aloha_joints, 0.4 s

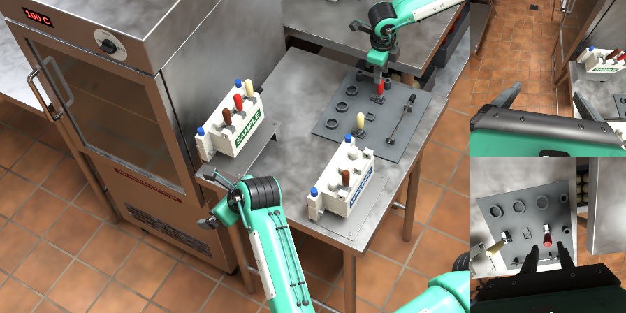R joints 114 38 -123 94 -72 71 -143, 629 -234 964, 0 1 -100, 18 -98 0, 38. L joints 116 76 -93 110 80 -75 36, 611 442 1166, 64 0 -77, 0 -100 0, 110. Torso joints 601. Camera -56 895 2398, 47 -37 -80, -75 -64 -15
[2.016, 1.319, -1.631, 1.914, 1.403, -1.306, 0.625, 1.00, 1.991, 0.666, -2.149, 1.642, -1.251, 1.246, -2.494, 0.34, 0.601]

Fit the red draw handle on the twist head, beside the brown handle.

[2.016, 1.318, -1.631, 1.914, 1.402, -1.306, 0.625, 1.00, 1.977, 0.665, -2.153, 1.643, -1.263, 1.233, -2.490, 0.34, 0.601]
